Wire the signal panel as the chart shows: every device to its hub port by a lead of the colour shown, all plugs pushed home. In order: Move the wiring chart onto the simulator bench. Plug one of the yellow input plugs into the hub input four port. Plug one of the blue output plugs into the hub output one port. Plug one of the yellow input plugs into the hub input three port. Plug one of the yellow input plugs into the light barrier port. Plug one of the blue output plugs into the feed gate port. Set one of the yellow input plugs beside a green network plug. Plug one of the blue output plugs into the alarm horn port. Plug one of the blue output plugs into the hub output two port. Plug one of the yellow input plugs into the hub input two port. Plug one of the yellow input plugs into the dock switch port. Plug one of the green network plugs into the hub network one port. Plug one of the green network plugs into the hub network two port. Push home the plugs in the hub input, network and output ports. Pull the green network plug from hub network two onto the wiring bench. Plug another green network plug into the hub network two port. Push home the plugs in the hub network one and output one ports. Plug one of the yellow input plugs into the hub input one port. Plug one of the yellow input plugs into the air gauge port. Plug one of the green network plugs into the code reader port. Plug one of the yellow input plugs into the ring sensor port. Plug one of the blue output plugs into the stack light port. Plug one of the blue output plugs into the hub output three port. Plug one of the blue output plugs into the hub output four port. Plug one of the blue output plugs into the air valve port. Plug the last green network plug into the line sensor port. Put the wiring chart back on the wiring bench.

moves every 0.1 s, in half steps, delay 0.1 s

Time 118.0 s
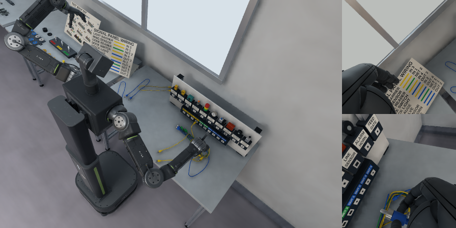C552 R584793426496555583570561463002t514528590i515548591m505538553r491536547l482535543e508760350 L383700560500600500433500425081t513510603i518411604m503410605r489410602l476412586e325694496

R531596577493508517500
R527586564493508514500e588442564
R528578553494510511500e561496563
R529572549494510511500
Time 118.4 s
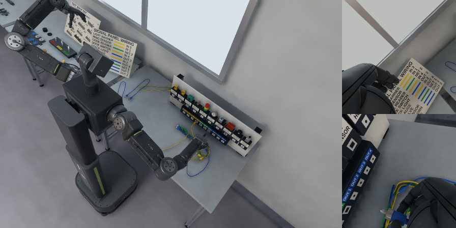C552 R588809439493557582563566459002t514528590i515548591m505538553r491536547l482535543e523752359 L384700560500600500434500425081t513510603i518411604m503410605r489410602l476412586e325694496

R529572554495510510500
R531582571496508514500
R534590584495508515500
R537582587496506514500
